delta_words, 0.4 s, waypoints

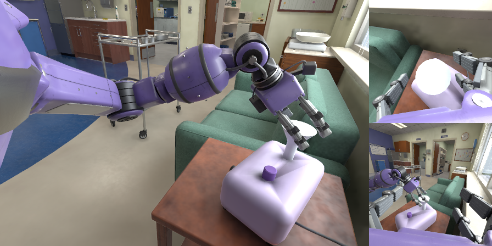R 353 64 177, -3 7 100, 99 15 2, 128. L 313 252 445, 68 73 2, 3 0 -100, 115. Camera 486, 2 49 87, 100 -3 0

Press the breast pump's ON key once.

R right 0 L left 54 up 30 away 2 cw 2 close 40
